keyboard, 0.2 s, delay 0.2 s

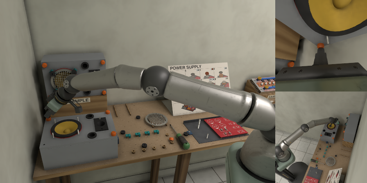R -386 522 774, -63 77 12, -18 1 -98, 0. Base. Camera 670, 2 45 89, 100 -4 0

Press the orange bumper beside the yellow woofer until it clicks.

> d3 r13 i2 q3 l1
